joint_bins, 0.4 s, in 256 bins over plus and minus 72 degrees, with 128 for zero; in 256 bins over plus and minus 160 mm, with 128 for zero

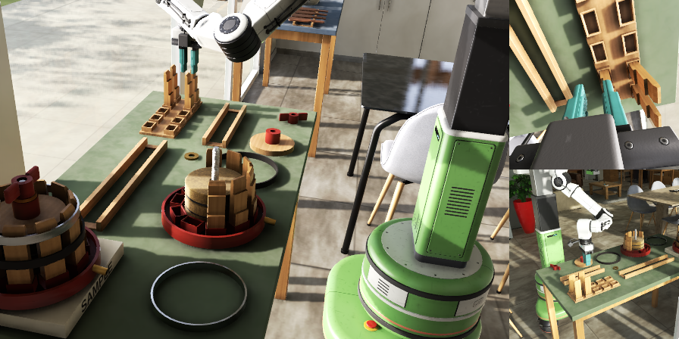R joints -47 50 83 100 -51 -102 -130, 753 -74 168, -1 0 -100, 99 -11 -1, 24. Torso joints 582. Base. Camera 291 1507 692, 13 -88 -47, -98 -18 7

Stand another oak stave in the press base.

144 127 121 117 130 130 116 65 128 128 128 128
